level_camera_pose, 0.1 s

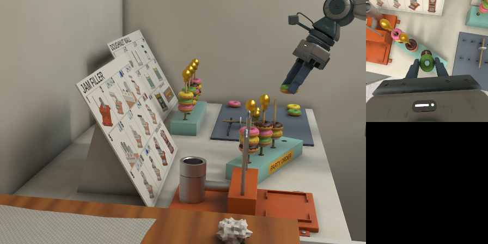R 279 284 1382, -50 86 -5, -11 0 99, 41. Base. Camera 485, 1 27 96, 100 -2 0
R570571596450586495489500599041 B500500500

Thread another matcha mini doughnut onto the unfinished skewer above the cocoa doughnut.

R564571595450586495489500599039
